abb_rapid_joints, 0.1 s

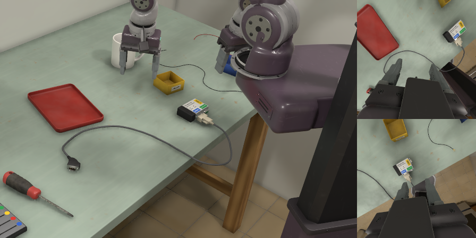R joints -46 36 29 93 -14 15 45, 364 101 177, 14 5 -99, 24 -97 -1, 45. L joints 37 30 25 110 26 14 -86, 343 374 189, 8 -7 -99, -41 -91 3, 74. Torso joints 866. Camera -960 841 986, 75 -35 -56, -33 -93 15
T_ROB_R: MoveAbsJ [-45.6,35.9,28.9,92.5,-14.3,15.4,45.5], vmax, fine, tool0;
T_ROB_R: g_MoveTo 45.4;
T_ROB_L: MoveAbsJ [37.0,30.3,25.4,110.3,25.6,13.9,-86.2], vmax, fine, tool0;
T_ROB_L: g_MoveTo 74.0;
Set_torso [866.4];

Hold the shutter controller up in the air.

T_ROB_R: MoveAbsJ [-48.6,32.1,35.6,91.7,-27.0,10.9,56.5], vmax, fine, tool0;
T_ROB_L: MoveAbsJ [33.2,25.3,42.3,101.8,45.5,12.5,-110.7], vmax, fine, tool0;
